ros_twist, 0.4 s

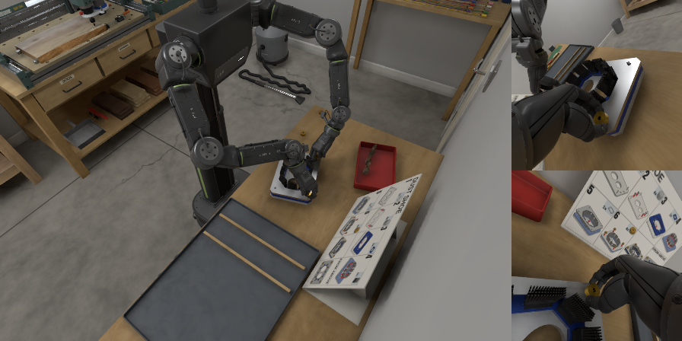R 553 -122 903, 0 0 -100, 97 -25 0, 17, tips 12 24 104, 20 53 106, 5 54 105, -9 35 47, -18 35 43. L 491 60 902, 0 1 -100, 21 98 1, 16, tips 12 -26 104, 20 -55 105, 5 -54 105, -9 -36 47, -18 -35 43. Base. Camera 831 -752 1873, -40 48 -78, 80 59 -5

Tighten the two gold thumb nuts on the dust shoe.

right_twist: {linear: {x: 0.000, y: 0.000, z: 0.000}, angular: {x: 0.00, y: 0.00, z: 0.00}}
right_gripper: {position: 0.002}
right_thumb: {thumb_x: -0.002, thumb_y: -0.021, thumb_z: 0.006}
right_index: {index_x: 0.000, index_y: 0.008, index_z: 0.003}
right_middle: {middle_x: 0.001, middle_y: 0.008, middle_z: 0.001}
right_ring: {ring_x: 0.000, ring_y: 0.000, ring_z: 0.000}
right_little: {little_x: 0.000, little_y: 0.000, little_z: 0.000}
left_twist: {linear: {x: 0.000, y: 0.000, z: 0.000}, angular: {x: 0.00, y: 0.00, z: 0.00}}
left_gripper: {position: 0.002}
left_thumb: {thumb_x: -0.001, thumb_y: 0.017, thumb_z: 0.006}
left_index: {index_x: 0.001, index_y: -0.011, index_z: 0.003}
left_middle: {middle_x: 0.000, middle_y: -0.006, middle_z: 0.002}
left_ring: {ring_x: 0.000, ring_y: 0.000, ring_z: 0.000}
left_little: {little_x: 0.000, little_y: 0.000, little_z: 0.000}
cmd_vel: {linear: {x: 0.000, y: 0.000}, angular: {z: 0.000}}
